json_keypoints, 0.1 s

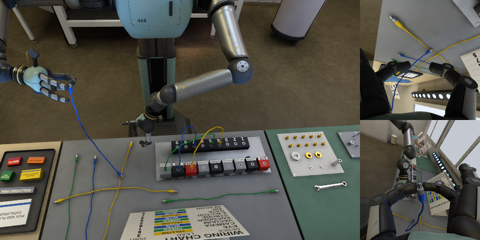R 433 -290 488, 16 97 -15, 89 -8 45, 6, tips 0 -13 127, 23 78 145, 0 11 129, -23 78 145. L 470 -113 147, 25 -43 -87, 87 50 1, 32, tips 0 26 129, 23 -102 130, 0 -24 130, -23 -103 129. Base. Camera 978 -16 1049, -55 10 -83, 10 99 5
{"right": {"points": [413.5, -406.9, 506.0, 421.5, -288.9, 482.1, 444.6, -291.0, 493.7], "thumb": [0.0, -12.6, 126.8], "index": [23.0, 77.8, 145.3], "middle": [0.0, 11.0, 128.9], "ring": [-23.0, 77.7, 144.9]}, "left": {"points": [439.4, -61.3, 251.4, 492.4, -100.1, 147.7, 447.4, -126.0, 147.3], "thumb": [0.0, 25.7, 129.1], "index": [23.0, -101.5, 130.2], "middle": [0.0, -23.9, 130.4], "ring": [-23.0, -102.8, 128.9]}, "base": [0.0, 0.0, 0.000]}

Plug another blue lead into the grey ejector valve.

{"right": {"points": [447.5, -374.3, 523.1, 454.2, -256.9, 497.1, 472.4, -257.8, 505.5], "thumb": [0.0, 1.5, 118.2], "index": [23.0, 77.7, 145.3], "middle": [0.0, -12.7, 111.6], "ring": [-23.0, 78.0, 144.8]}, "left": {"points": [438.9, -61.5, 251.5, 492.1, -100.3, 147.9, 446.7, -126.3, 147.5], "thumb": [0.0, 26.1, 129.1], "index": [23.0, -102.6, 129.3], "middle": [0.0, -24.0, 130.4], "ring": [-23.0, -102.7, 129.2]}, "base": [-0.1, 0.0, 0.000]}
